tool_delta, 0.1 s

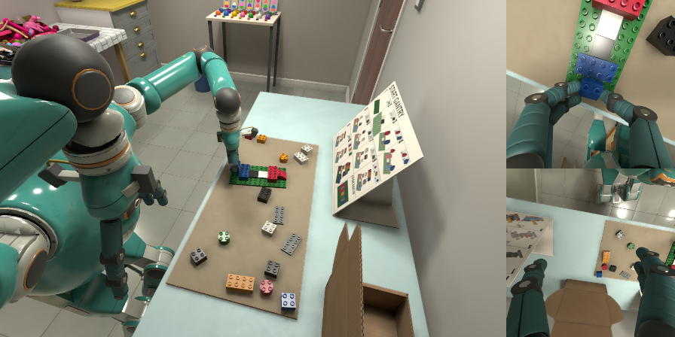R -157 336 223, 0 100 0, 3 0 100, 126, tips 0 -75 146, 12 74 147, -12 74 147. L -53 592 679, 4 100 4, 15 3 -99, 25, tips 0 21 145, 12 -21 146, -12 -21 146. Base. Camera 1454, 1 67 74, 100 -2 0

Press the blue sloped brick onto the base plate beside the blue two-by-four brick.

L498500504499502499485t500487496i500512496m500512495 B500500500
